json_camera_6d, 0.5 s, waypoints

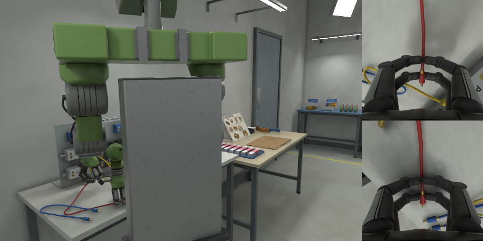R -297 399 1193, 2 99 17, -40 -14 90, 0, tips 18 -9 132, 18 7 131, -18 10 130, -18 -12 129. L -479 328 1314, 2 99 16, -96 -3 27, 0, tips 18 8 132, 18 -8 131, -18 -12 129, -18 11 129. Base. Camera 578, -2 -99 -16
{"right": {"position": [-0.297, 0.399, 1.193], "rotation": [-0.914, 0.087, -0.396, -0.404, -0.142, 0.903], "gripper": 0.000, "thumb": [0.018, -0.009, 0.132], "index": [0.018, 0.007, 0.131], "middle": [-0.018, 0.010, 0.130], "ring": [-0.018, -0.012, 0.129]}, "left": {"position": [-0.479, 0.328, 1.314], "rotation": [-0.268, 0.157, -0.950, -0.963, -0.028, 0.267], "gripper": 0.000, "thumb": [0.018, 0.008, 0.132], "index": [0.018, -0.008, 0.131], "middle": [-0.018, -0.012, 0.129], "ring": [-0.018, 0.011, 0.129]}, "base": [0.000, 0.000, 0.000]}

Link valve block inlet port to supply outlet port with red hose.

{"right": {"position": [-0.297, 0.366, 1.188], "rotation": [-0.914, 0.087, -0.395, -0.404, -0.142, 0.903], "gripper": 0.000, "thumb": [0.019, 0.013, 0.113], "index": [0.018, -0.024, 0.103], "middle": [-0.018, -0.019, 0.105], "ring": [-0.018, 0.017, 0.106]}, "left": {"position": [-0.479, 0.328, 1.314], "rotation": [-0.268, 0.157, -0.950, -0.963, -0.027, 0.267], "gripper": 0.000, "thumb": [0.018, -0.014, 0.112], "index": [0.018, 0.024, 0.102], "middle": [-0.018, 0.017, 0.106], "ring": [-0.018, -0.018, 0.106]}, "base": [0.000, 0.000, 0.000]}
